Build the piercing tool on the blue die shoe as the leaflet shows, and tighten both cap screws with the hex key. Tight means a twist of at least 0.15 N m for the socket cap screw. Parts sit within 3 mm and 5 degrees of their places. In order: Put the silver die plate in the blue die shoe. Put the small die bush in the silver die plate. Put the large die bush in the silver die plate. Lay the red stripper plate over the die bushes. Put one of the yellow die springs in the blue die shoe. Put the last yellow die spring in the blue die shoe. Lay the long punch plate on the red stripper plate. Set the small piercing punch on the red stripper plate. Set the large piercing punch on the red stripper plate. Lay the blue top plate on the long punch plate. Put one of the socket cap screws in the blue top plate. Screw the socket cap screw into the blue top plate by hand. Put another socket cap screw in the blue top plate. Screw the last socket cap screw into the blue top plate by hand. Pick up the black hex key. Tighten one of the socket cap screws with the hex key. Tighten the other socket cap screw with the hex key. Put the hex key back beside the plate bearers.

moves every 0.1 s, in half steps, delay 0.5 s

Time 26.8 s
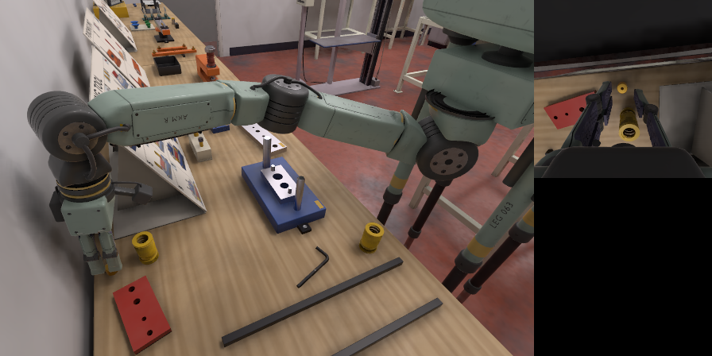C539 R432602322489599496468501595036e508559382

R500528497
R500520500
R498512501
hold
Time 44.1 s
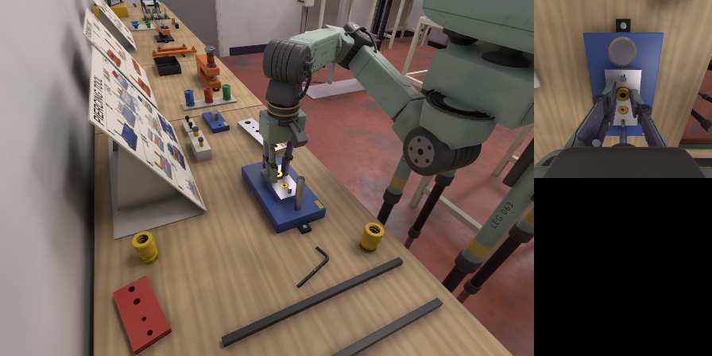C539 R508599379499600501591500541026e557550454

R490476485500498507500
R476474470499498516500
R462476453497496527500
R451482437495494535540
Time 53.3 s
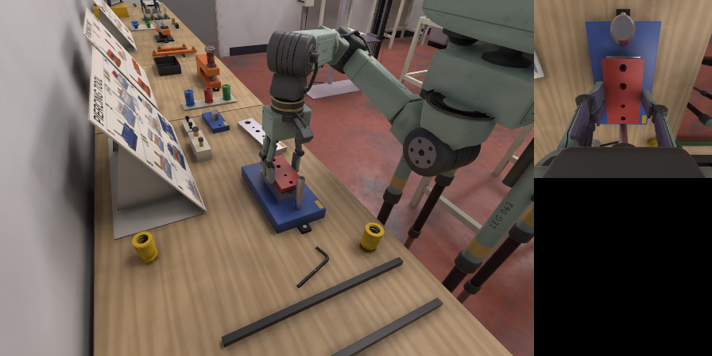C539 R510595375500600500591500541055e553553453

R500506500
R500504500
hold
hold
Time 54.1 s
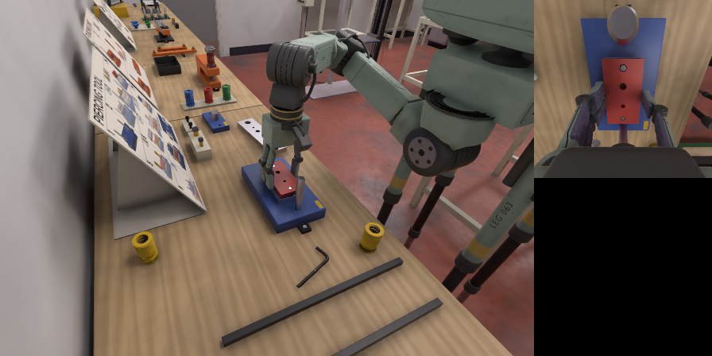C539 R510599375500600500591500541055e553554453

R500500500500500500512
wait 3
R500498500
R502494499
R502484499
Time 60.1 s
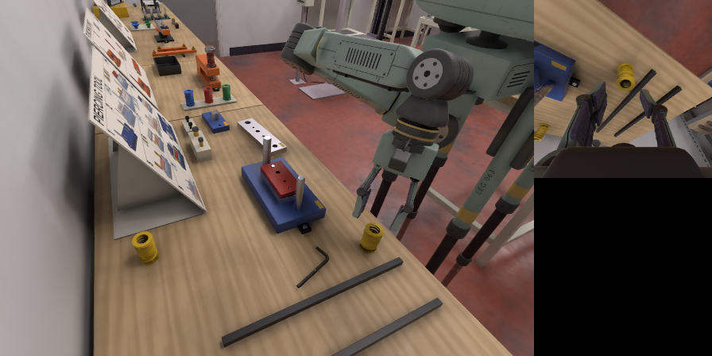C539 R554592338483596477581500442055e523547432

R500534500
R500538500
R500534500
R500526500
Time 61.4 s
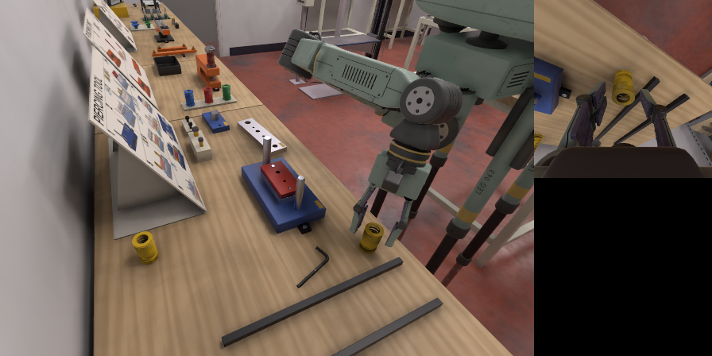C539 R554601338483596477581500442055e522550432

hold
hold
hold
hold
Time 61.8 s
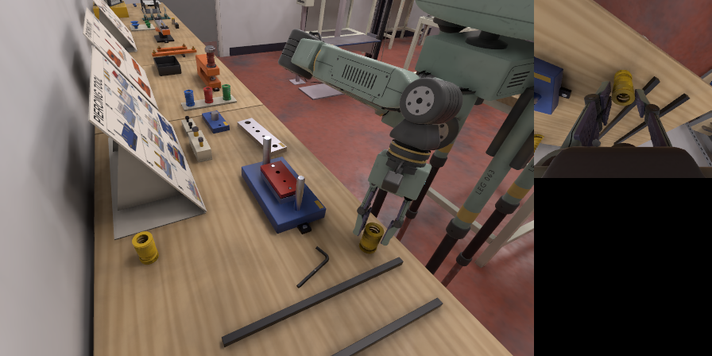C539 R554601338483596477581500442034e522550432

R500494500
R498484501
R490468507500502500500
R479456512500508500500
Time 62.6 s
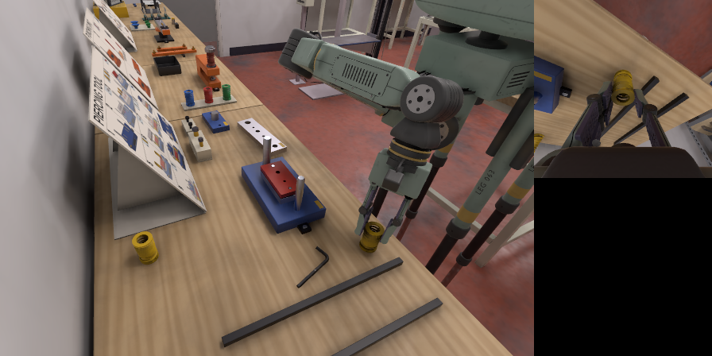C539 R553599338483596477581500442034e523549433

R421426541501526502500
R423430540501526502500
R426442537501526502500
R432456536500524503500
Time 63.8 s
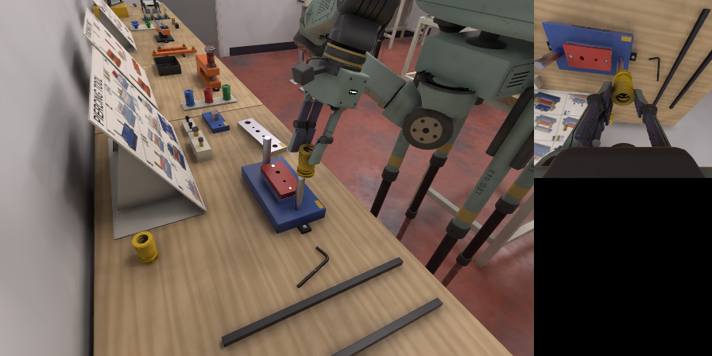C539 R518569356476596485551500414034e533543450

hold
hold
R501504502501502502500
R501508502
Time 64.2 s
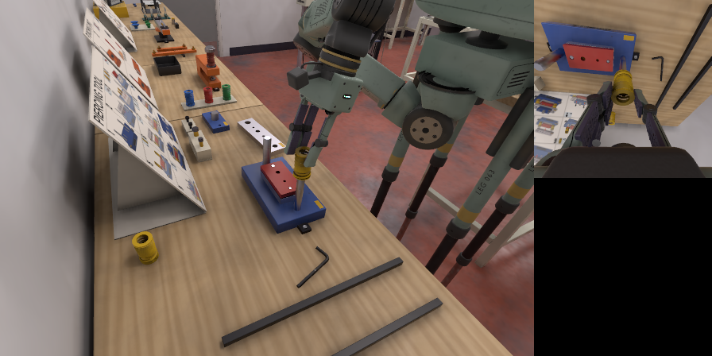C539 R518570357476596486551500414034e533544450

R503514500
R500520500
R500532500
R500542500
R500550500
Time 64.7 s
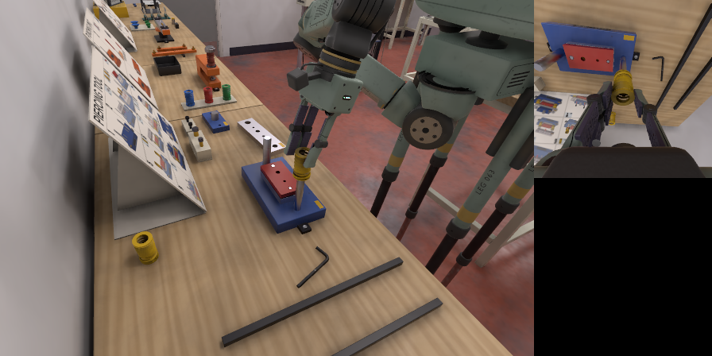C539 R518571357475596486550501413034e533544450

R500552500
R501554502
R500550500
R500542500
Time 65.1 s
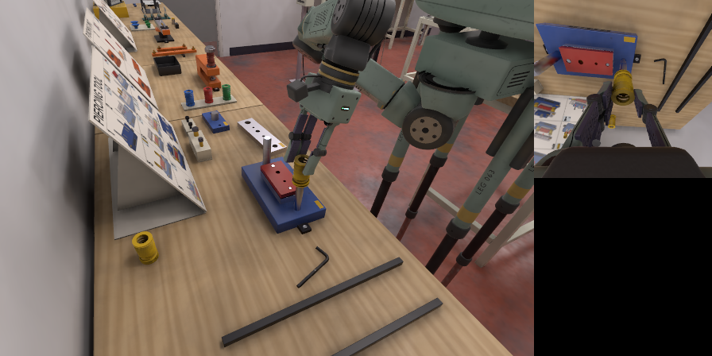C539 R518577357475596486550501413034e532546451

R500534500e493522505
R501520502
R501512502
R500504500
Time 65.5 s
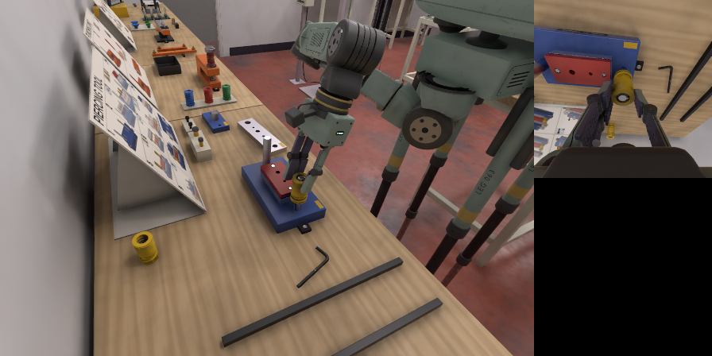C539 R518588357475596486550501413034e531551453

hold
hold
R500500500
R500500500500500500510
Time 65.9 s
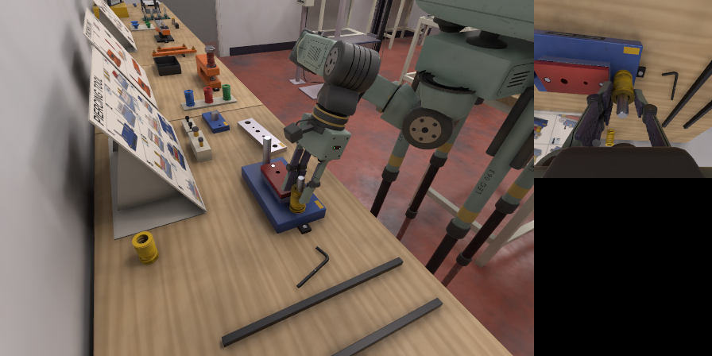C539 R518594357475596486550501413034e530554454

R500500500500500500509
hold
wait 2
R500494500
R500484500
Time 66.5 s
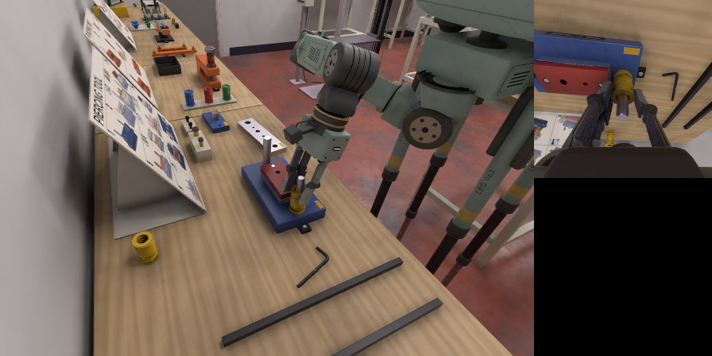C539 R518594357475596486550501413036e530554453

R500468500
R500456500
R492448496498500501500
R480450492498502504500
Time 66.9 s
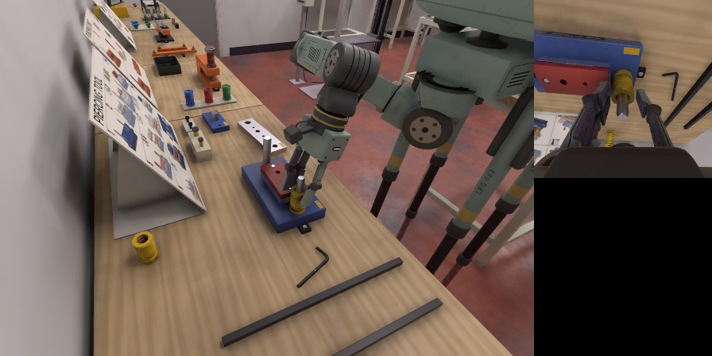C539 R518594357475596486550501413043e530554453

R458464486496502508500
R439484477495502511512
R419502469494502512500
R403510463492502513500
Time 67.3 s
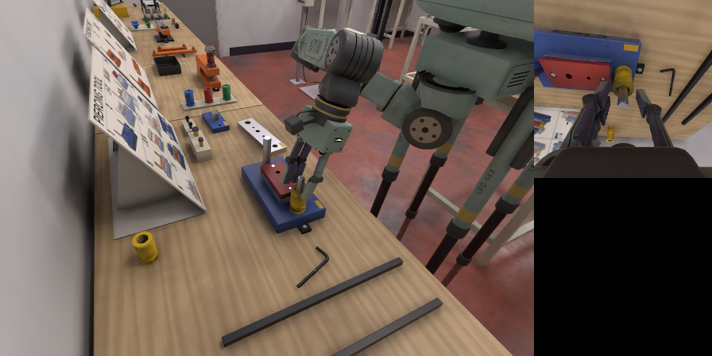C539 R518587357475596486550501413043e531550452

R397516462494502512500
R394518460494504512500e475522464
R396518461
R395518462495504506500
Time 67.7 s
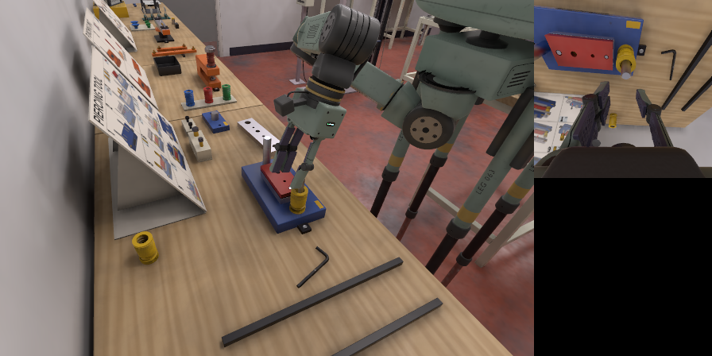C539 R508581353469594484549501413044e530549449

R395518462
R396518463498504504500
R396518461
R399518461500502503500
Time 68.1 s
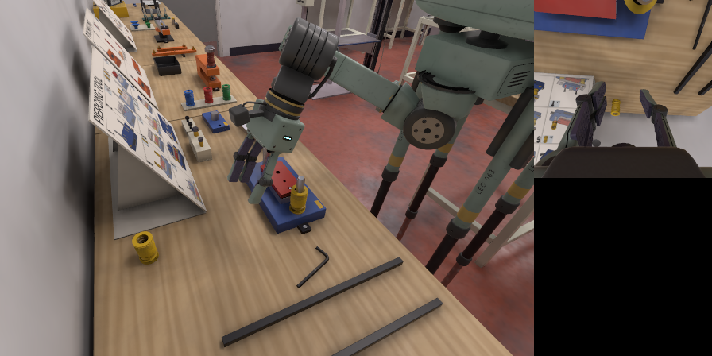C539 R487584345463591481547501412055e525553442

R410516466498502501500
R422514472
R446510482500502503500
R466506487
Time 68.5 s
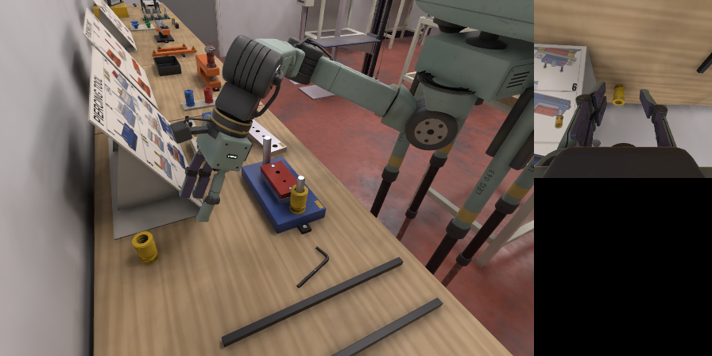C539 R466587338461590481545500411055e520555430

R485502493
hold
hold
hold
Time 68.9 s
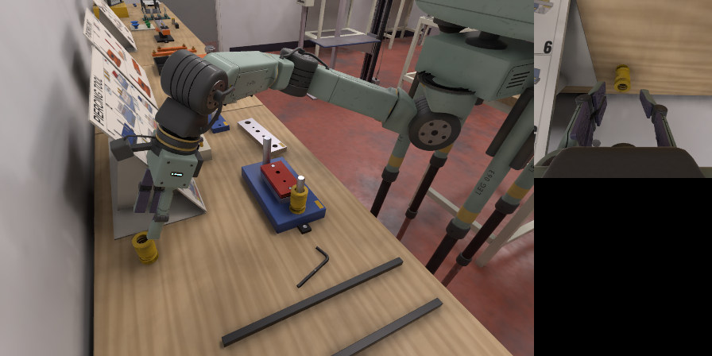C539 R448591331461590481544500410055e517558418

hold
hold
hold
R499500498
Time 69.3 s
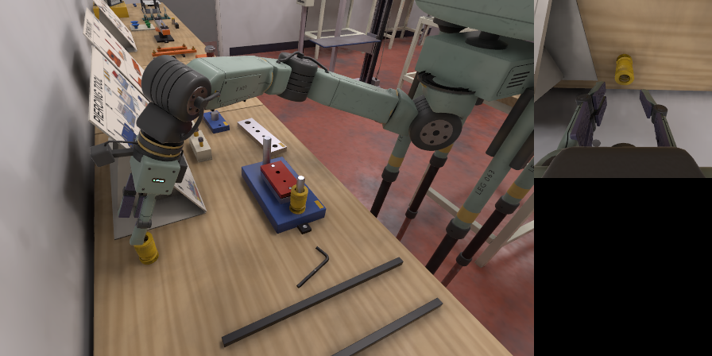C539 R445591330460590481544500410055e516558416

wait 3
R500510500
R502522499
R502536499500502497500
R500544497
R500540497
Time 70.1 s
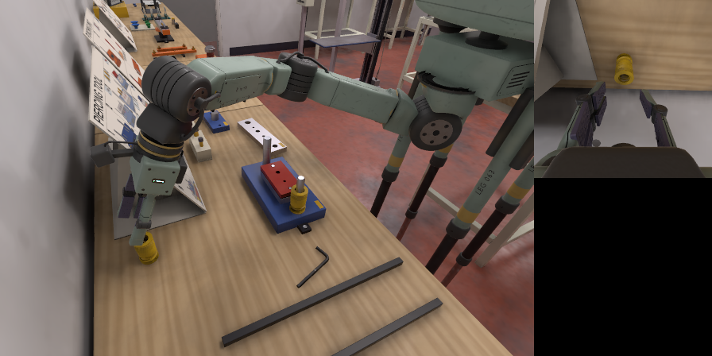C539 R445591330460590481544500410055e516558416

R502530499
R500514500
hold
hold
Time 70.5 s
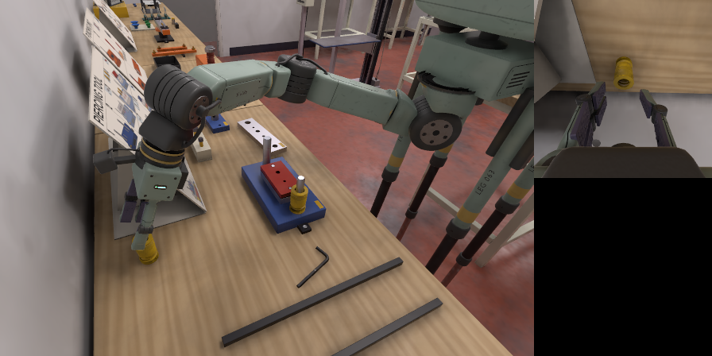C539 R445596330461590481543500410055e516561416

R500500500500500500467
hold
hold
hold
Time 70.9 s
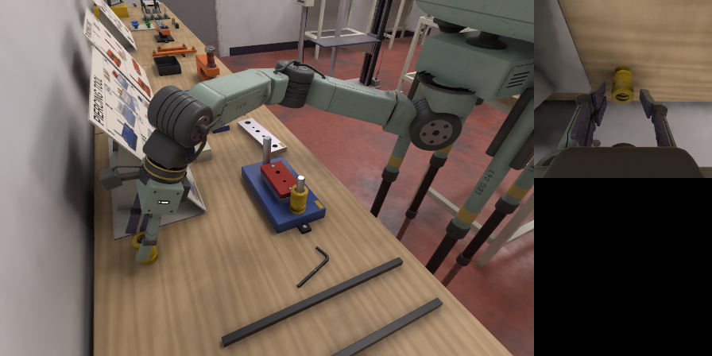C539 R445601330461590482543500410055e515563417

hold
hold
hold
hold
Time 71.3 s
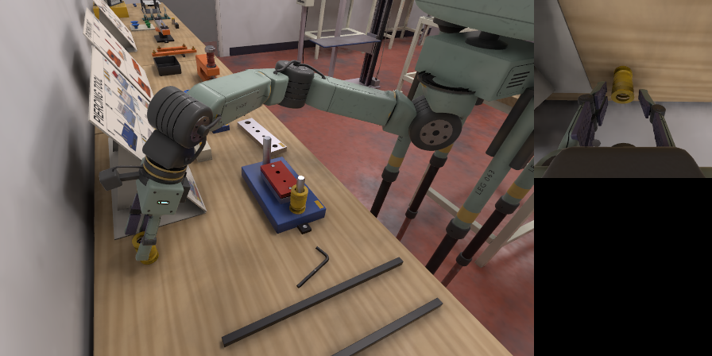C539 R445601330461590482543500410044e515563417

hold
hold
R500494500
R503486500
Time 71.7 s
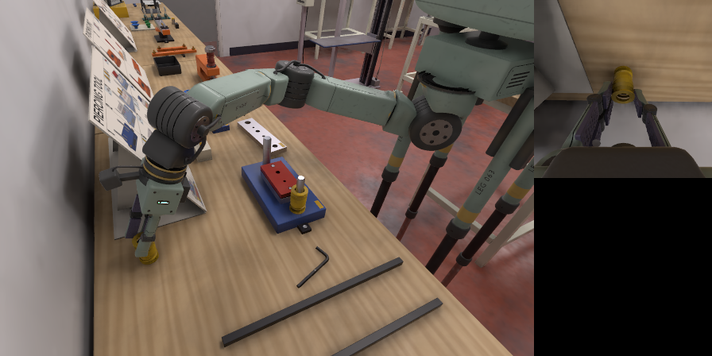C539 R445601330461590481543500410033e515563417

R513474501
R526466502500502500500
R545464505500504500500
R560464509500506500500
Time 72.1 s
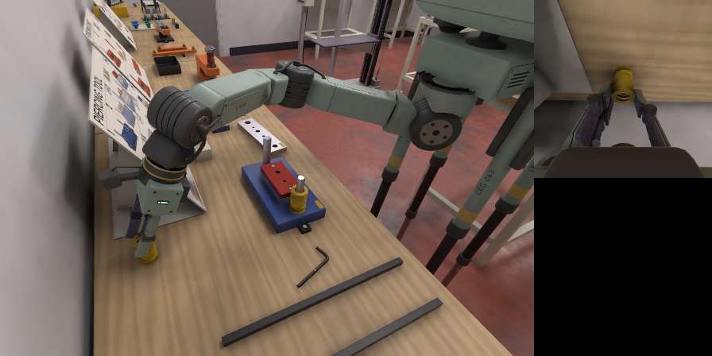C539 R445601330461590482543500410033e515563417

R572468515500508500500
R577468526500508497500e512482541
R574472539500508497500
R566472549500508497500
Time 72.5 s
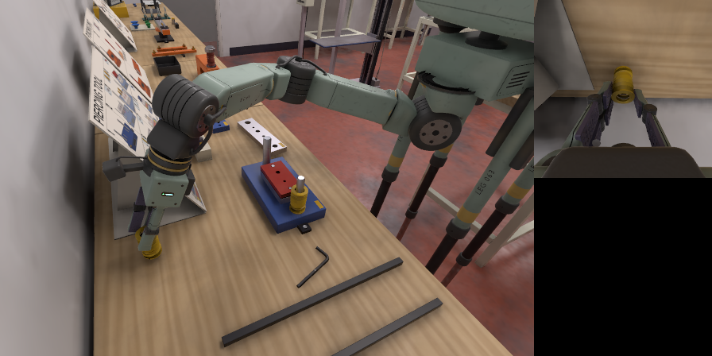C539 R450595330460590482541500409033e516559419

R560472561502508499500
R551470569502508499500
R541472576500510497500
R535472581500510497500
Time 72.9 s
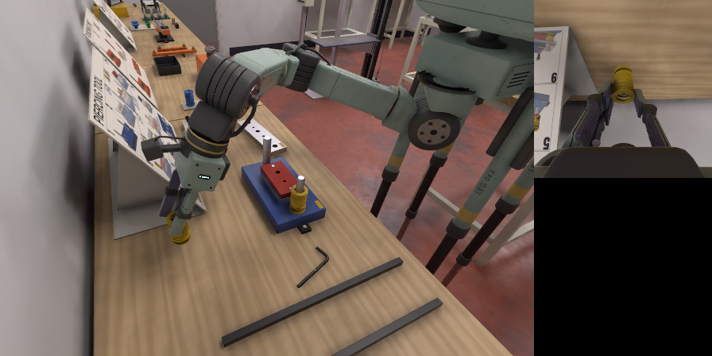C539 R465589335459590484536500407033e519555428

R532470583500508497500
R529470582502508499500
R527470584502510499500
R526470582500510500500
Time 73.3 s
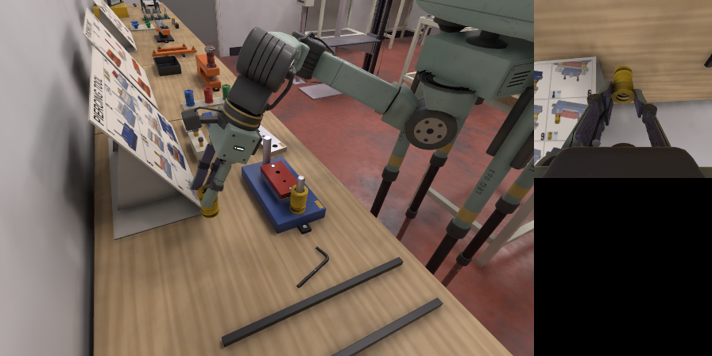C539 R476583348458590487531500405033e525551441

R529470582500508500500
R533470582502508499500
R539470576502510499500
R545472571500510500500e545504547
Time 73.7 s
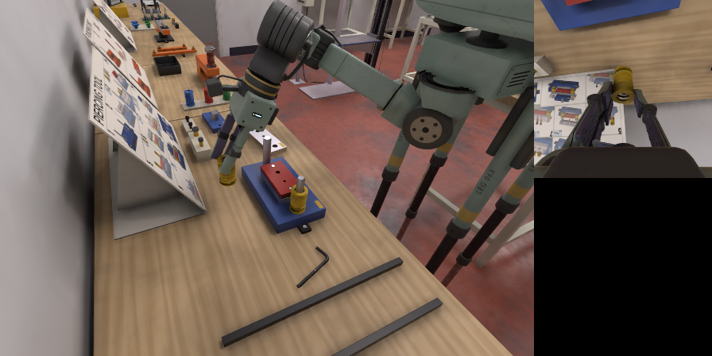C539 R482577365458590489525500403033e533549454

R551476565500508500500
R550482553502506499500
R543494536502506499500
R532506524
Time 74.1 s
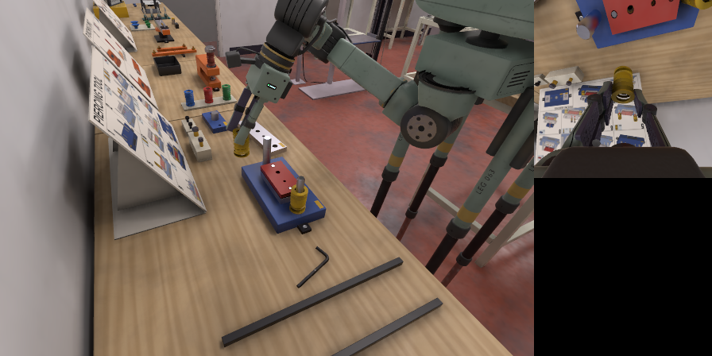C539 R489571381457590492519500402033e543549466

R516514513499502498500
R506514505
hold
hold
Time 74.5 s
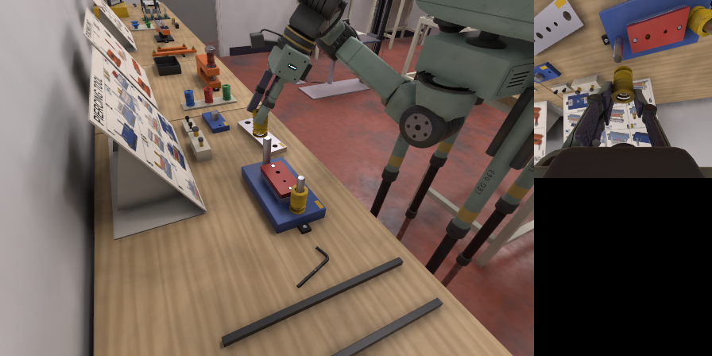C539 R499567392456590494514501401033e551550474

hold
R500502500
R500508500
R500516500
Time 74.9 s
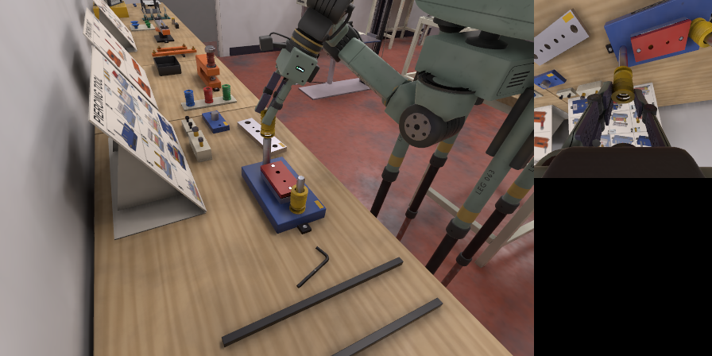C539 R502570394457590494513500401033e553551476

R502522499
R502532499
R500544500
R500550500
R500552500
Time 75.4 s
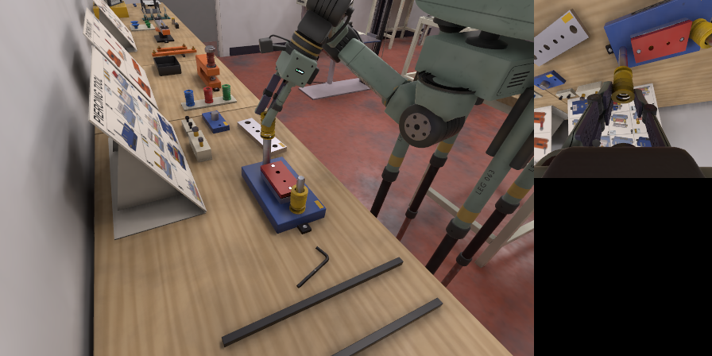C539 R502572394457590494513500401033e553552476

R502550499499500498500
R502548499
R502542499
R502532499
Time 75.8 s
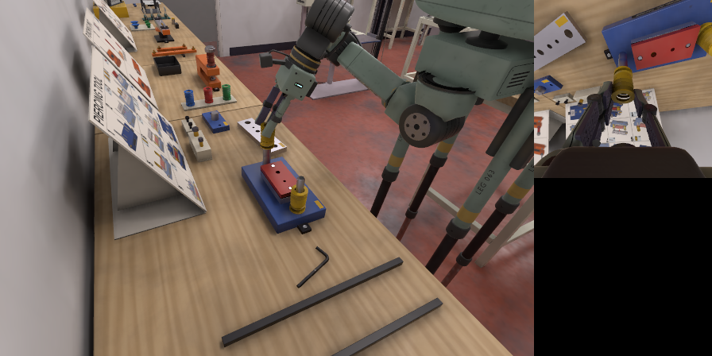C539 R502580394457590495513500401033e553556478

R502522499
R502512499500500500500
hold
R502500499
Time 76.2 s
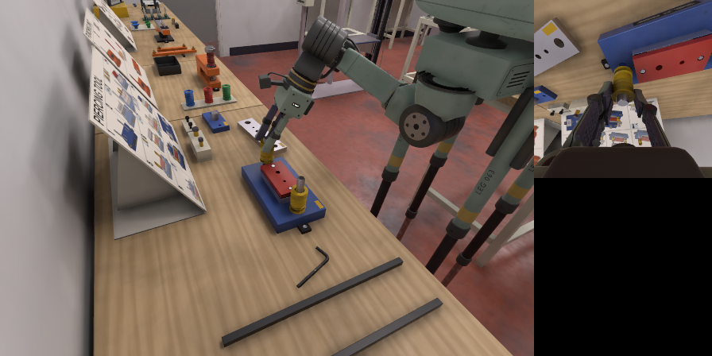C539 R502590394457590495513500401033e553561480

hold
hold
R502500499500500500510
hold
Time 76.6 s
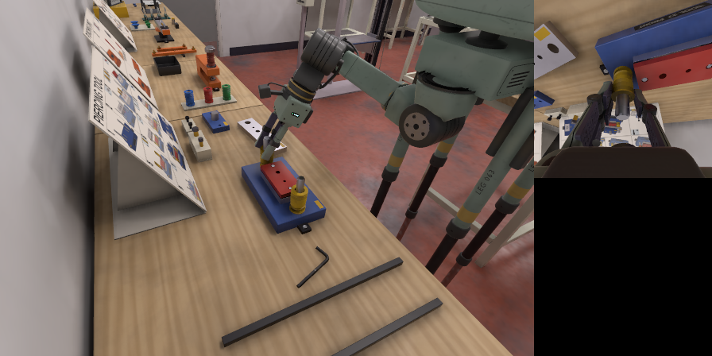C539 R502594394457590495512500401033e553563480

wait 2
R498496501
R498488501
R500478500
R500466500
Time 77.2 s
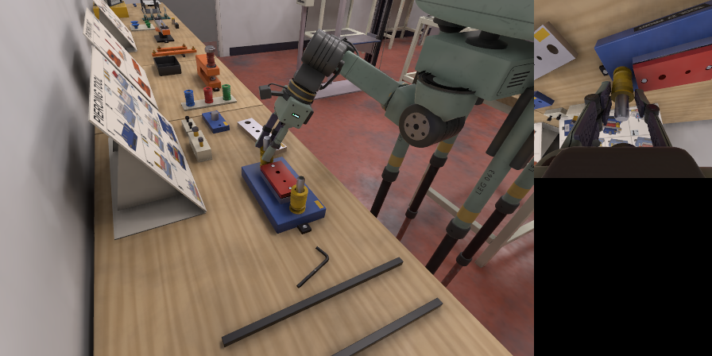C539 R502594393457590495512500401043e553563480

R501454502502498499500
R501444504502496499500
R498446511506488498500e508470497
R496456522514476495500e523458501
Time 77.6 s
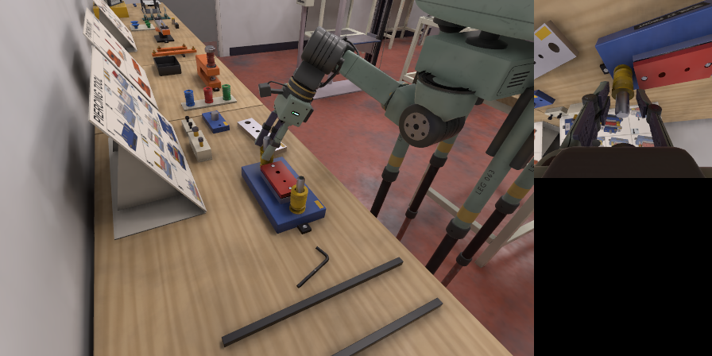C539 R502591394457590495512500401043e553562480

R497470537523460494500e526474509
R496484549528446495500e524496513
R494500558531436495533e529508521
R492514562535432497500e546492524
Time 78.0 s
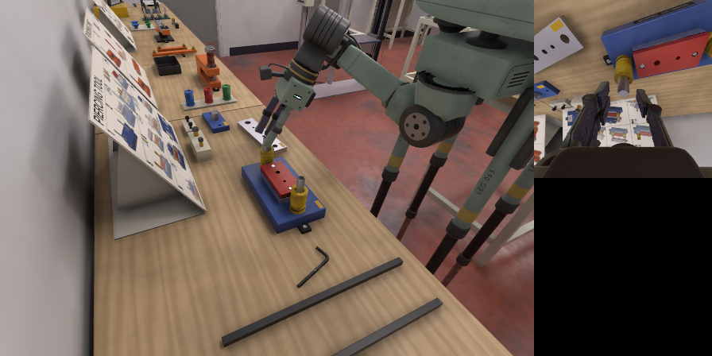C539 R502581395458591494516502401043e554556479

R494528561536432499500e547498525
R495536562537430501500
R493544563535430497500
R493548563533428491500e538520522
